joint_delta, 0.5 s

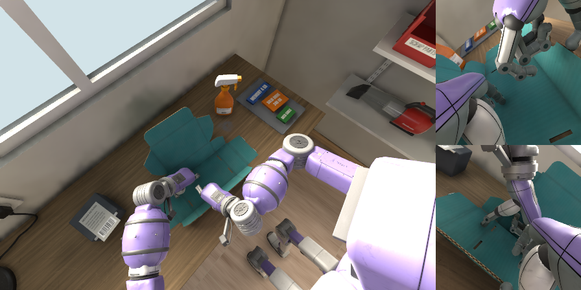R joints 100 2 -82 110 26 -104 85, 450 140 849, 10 1 -99, 98 14 10, 27, tips 15 19 106, 16 79 107, 6 43 74, -10 40 66. L joints 106 50 -79 85 110 -63 -58, 550 168 814, 2 0 -100, -11 99 0, 68, tips 14 10 123, 14 -102 124, 6 -44 74, -10 -40 66. Torso joints 327. Base. Camera 359 191 1577, 30 -27 -92, -64 -77 1

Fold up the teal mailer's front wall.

R499563500514500544480501t499498499i500499500m500500499r500500499 L496497492498493497501485t505498500i505510503m500501499r500500500
